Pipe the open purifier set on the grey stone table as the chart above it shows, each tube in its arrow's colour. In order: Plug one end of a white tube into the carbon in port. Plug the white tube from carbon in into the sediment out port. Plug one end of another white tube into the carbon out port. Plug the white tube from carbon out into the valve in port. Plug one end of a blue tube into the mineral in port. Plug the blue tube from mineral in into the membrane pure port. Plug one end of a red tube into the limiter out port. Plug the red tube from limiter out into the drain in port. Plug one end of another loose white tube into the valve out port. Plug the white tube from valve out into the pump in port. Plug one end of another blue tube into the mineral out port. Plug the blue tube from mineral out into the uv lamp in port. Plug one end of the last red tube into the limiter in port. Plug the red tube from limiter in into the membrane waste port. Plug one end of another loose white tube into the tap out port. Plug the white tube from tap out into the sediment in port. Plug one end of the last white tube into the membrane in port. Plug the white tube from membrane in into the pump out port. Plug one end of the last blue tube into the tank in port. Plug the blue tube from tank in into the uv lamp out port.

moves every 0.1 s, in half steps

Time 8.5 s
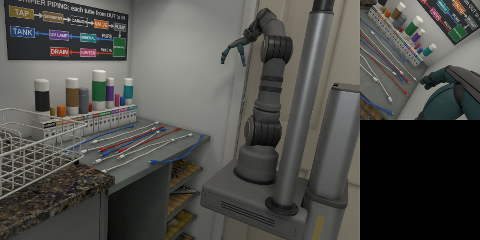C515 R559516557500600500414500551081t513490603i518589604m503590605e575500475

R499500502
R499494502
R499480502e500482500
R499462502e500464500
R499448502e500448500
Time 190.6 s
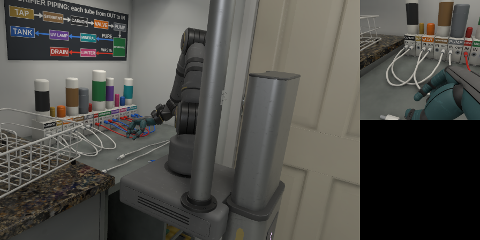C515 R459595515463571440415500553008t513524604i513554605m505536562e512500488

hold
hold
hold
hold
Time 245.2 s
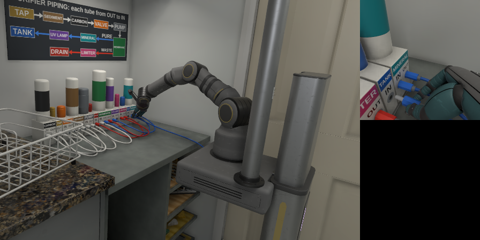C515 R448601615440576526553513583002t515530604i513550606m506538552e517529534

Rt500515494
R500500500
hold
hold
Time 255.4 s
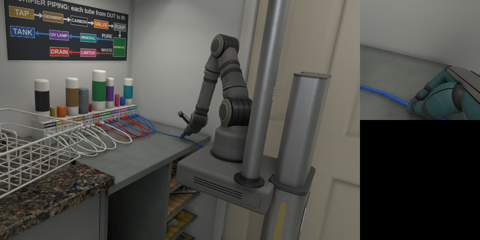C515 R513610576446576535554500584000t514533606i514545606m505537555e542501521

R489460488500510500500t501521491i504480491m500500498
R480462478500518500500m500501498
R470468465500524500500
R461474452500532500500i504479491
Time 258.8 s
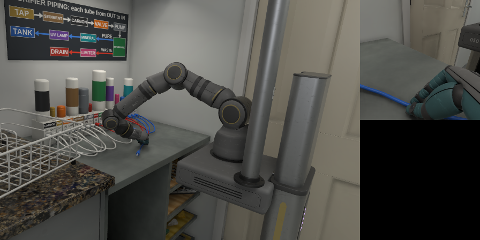C515 R469612545509574567599500486000t514531605i514545606m505537556e500531516

Rt498490498i498516499m500500505
Rt499492499i499510499m500500504
Rt499495500i499502500
Rt500499500i500498500
hold
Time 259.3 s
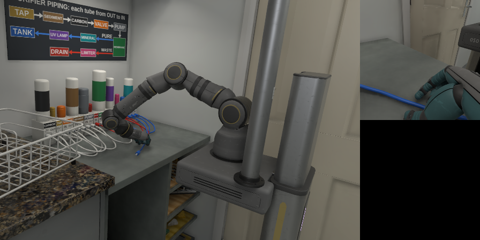C515 R469612545509574567599500486013t513522604i513558605m505536562e500531516

Rt500501500
R502496501
R502494501
R502490501500498500500
R502488501500494500500
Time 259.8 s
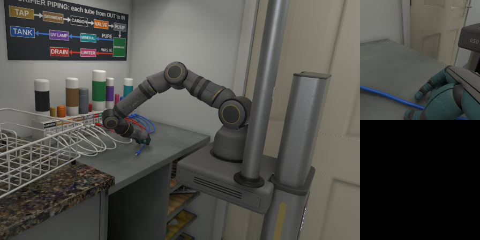C515 R469611545509574567599500486012t513522604i513556605m505536562e500531516

R502486501500484500500
R503484499500474500500
R504482498500460500500
R506478499499448502500
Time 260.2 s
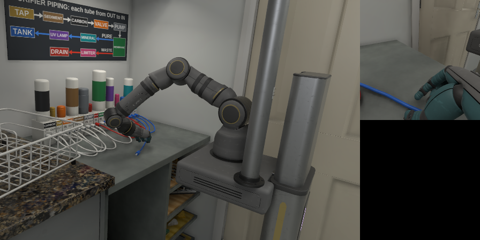C515 R469609545502574567600500497012t513522604i513556605m505536562e502526515

R507478497499436502500
R507476497499428502500
R507476497501420503500
R508476498501416503500
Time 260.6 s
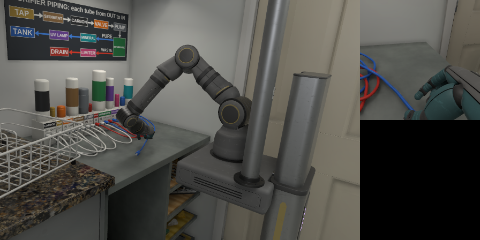C515 R469605544472574561591502540011t513522604i513556605m505536562e510513512

R508478498501412503500
R508478495502412501500
R506480494502412501500
R505480496501412503500e577450482
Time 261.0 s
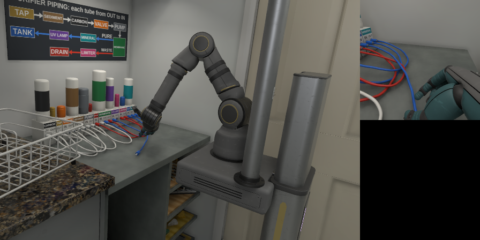C515 R469601543443573539558502581011t513522604i513556605m505536562e521501507

R503482495499412502500
R503482495499412502500
R500482493500412500500
R498482492499410502500
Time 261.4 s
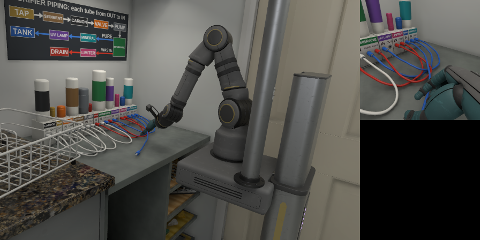C515 R468598540431572505510503599011t513522604i513556605m505536562e534495505

R499484490501410503500e560494525
R499486490501412503500e556502539
R499486490501414503500
R495486490501414503500
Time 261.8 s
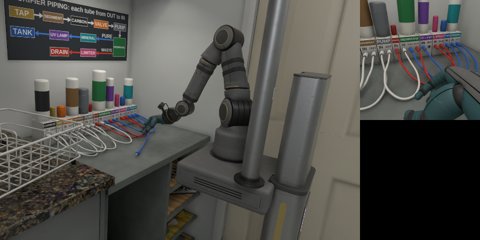C515 R469595537437572470458502591011t513522604i513556605m505536562e543494510

R494488491500414504500
R492490490500416504500
R492492490500418504500
R493496489501424503500
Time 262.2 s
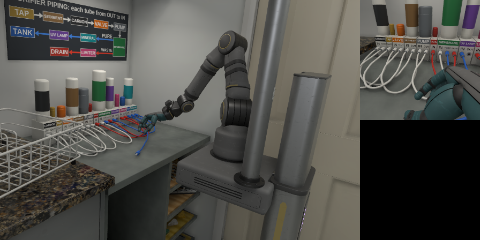C515 R468594535455571446424501565011t513522604i513556605m505536562e549499521

R495502490500432500500
R496508491500446500500
R497510493500458500500
R499510497500472500500
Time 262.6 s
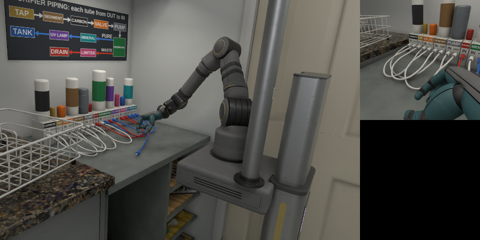C515 R468594532480571432404500529011t513522604i513556605m505536562e545505527

R498506499500482500500
hold
hold
hold
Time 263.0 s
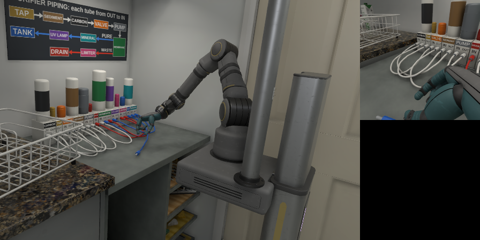C515 R468595532485571431402500521011t513522604i513556605m505536562e543506529

R499514490500498500500
R498530477
R495548462
R495558455500498500500
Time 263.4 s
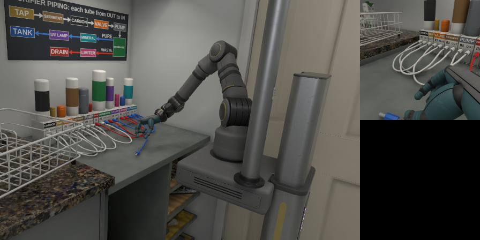C515 R468599529486571431402500520011t513522604i513556605m505536562e542508531

R495560452500496500500
R496556457e494536532
R496544469
R498532480
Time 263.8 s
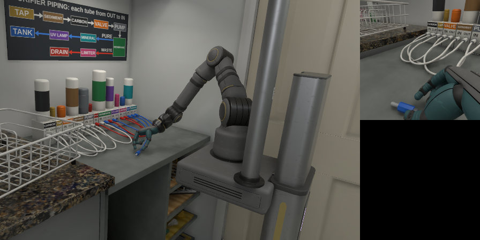C515 R467609521487571430402500519011t513522604i513556605m505536562e541514536

R497522489
R497516493
R498508496
hold
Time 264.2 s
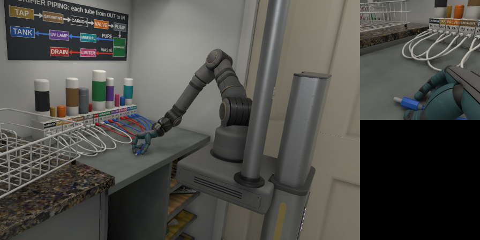C515 R467612520487571430402500519011t513522604i513556605m505536562e540516537

hold
R499504497t500506499i501494499m500500499
R499506497t501517495i502483495m500500498
Rt503529488i505472487m500500497
R500502500t503530485i505472484m500500497
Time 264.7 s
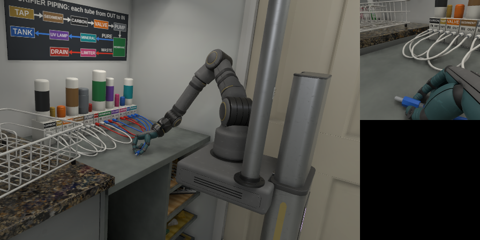C515 R467612519487571430402500519002t514529603i513550604m505536561e540516537

R502498501i506472485m500500497
R502488504500500500500m500500497
R500472507502502501500
R496458514501504503500t501521491i504478489m500500497
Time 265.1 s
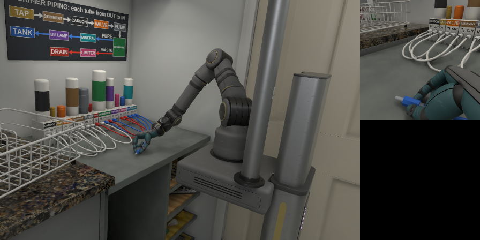C515 R467611520486571431402500519001t514530603i513550604m505536557e541515536

R493446531505514508500t500514495i503484493
R487442551506526513500t499509497i502488495m500500497
R484444572510542522500t500510497e554482493
R480452586511554528500t500511496m500501498e564500507
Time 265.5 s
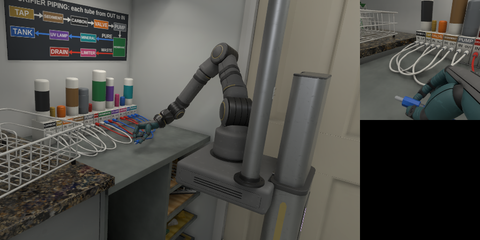C515 R464601527473572436405492532003t514528603i513550604m505536554e546509533

R476460596508564533500e566516519
R474466599504568535500t501516494i503486495e549526523
R473474604498572534500t501519492i503483492m500501499e525528525
R472480605493574531500t502522490i504480490
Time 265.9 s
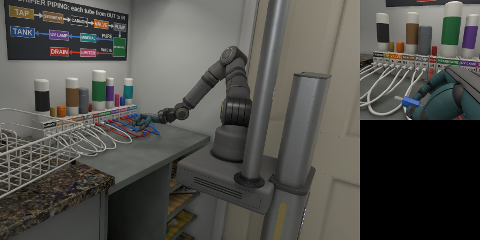C515 R459595544437564456428474564003t514528603i514550604m505537553e555513536

R471486607484574526500t503525488i504477488
R467492607478574520500t503528486i505474486
R464494607474574512500t503529485i506473485
R462496606469574504500
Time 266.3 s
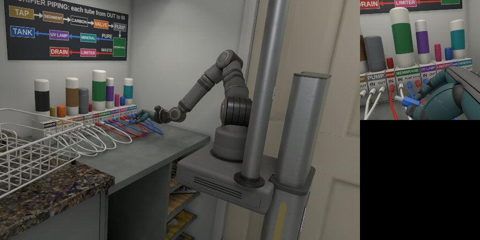C515 R454592561418552478461474588002t514529603i514549604m505538552e550516539

R458498606465574495500
R457502603462574488500
R458506591462570481500
R460508579466564479500
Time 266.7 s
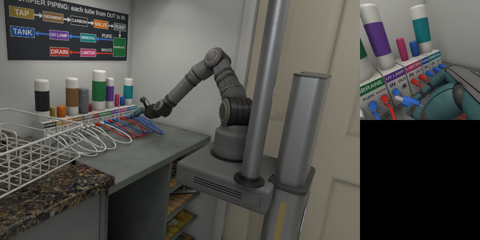C515 R446593583417555507507498600002t514529603i513549604m505538552e537515535

R460508569469560478500
R457514563473558476500
R456522548474550474500
R460532530479540477500
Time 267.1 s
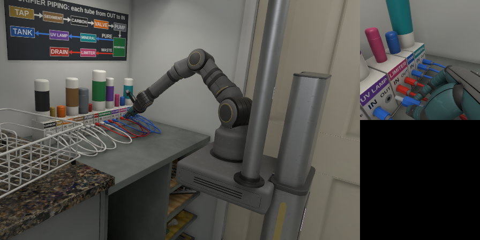C515 R441596594429567522537510592002t514529603i513549604m505538552e520519529

R473532516484526483500
R484524507492516490500
R493514503t502526487i505475486
Rt501519492i503481491
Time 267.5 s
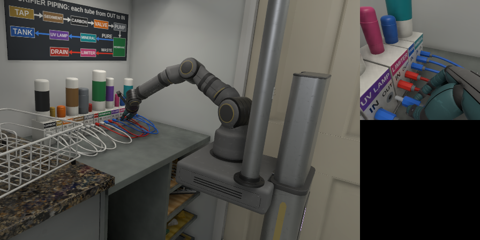C515 R436601597439575526553514584002t514529603i513549604m505538552e514527530

Rt500512496i502488496m500500499
Rt501511496i501489496
hold
Rm500500501
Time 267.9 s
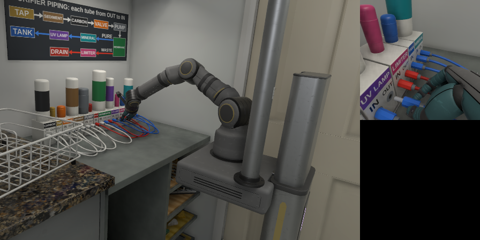C515 R436602597439575526553514584003t513529603i514550604m505538552e514527530

hold
hold
R496500502500502500500
R492500505500504500500
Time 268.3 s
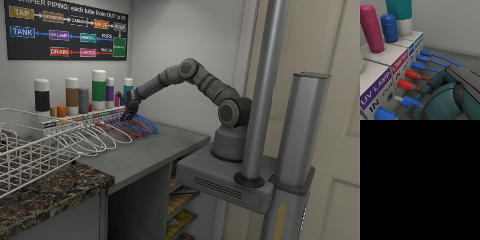C515 R436602597439575526553514584003t514528603i514550604m505538553e514527530

R490502505500506500500
R489502507500506500500
R490502505
R490500505
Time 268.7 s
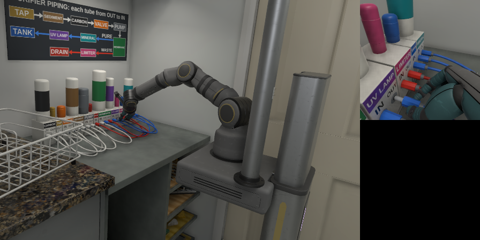C515 R434602598440575528556514582003t514528603i514550604m505538553e512530530

hold
R498500503
hold
hold
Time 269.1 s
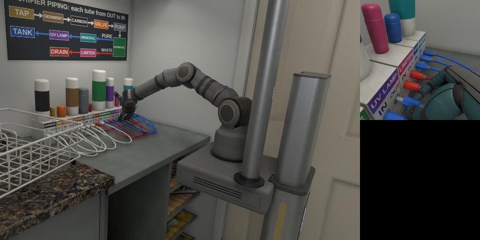C515 R434602598440575528556514582003t514528603i514550604m505538553e511531530

hold
R496498502
R492498505
R489498507t503513496i502487495
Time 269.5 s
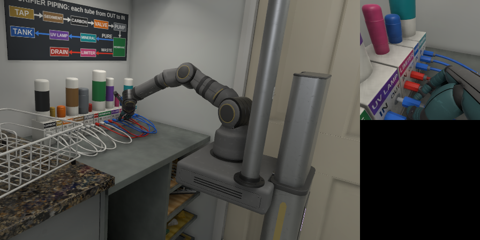C515 R433602599440575528556514582003t513529603i514550604m505538553e511532530

R486498508500498500500t503516494i502484493
R481500507t504520492i503480491
R479500503499498502500t504523490i504478489
R476500504t505526487i505475487
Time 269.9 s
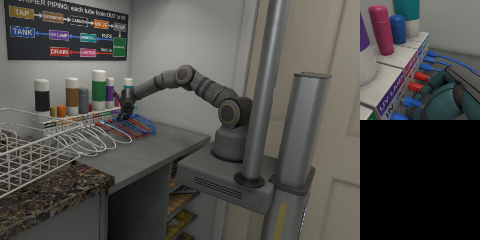C515 R431602599440575528556514582003t513529603i513550604m505538553e510534530

R474500505501498503500t506528485i506473484
R472500504501496503500
R470500503t505527486i506472484
R471500501500496504500
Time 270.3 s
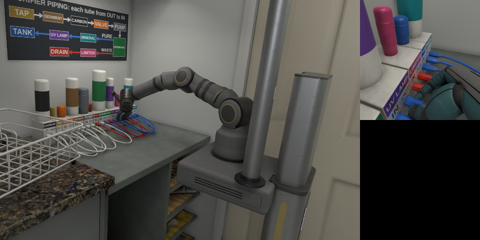C515 R430602600440575528555514582001t512531602i513552604m505538553e509536530

R471500498
R471500498
R472498499
R478500501
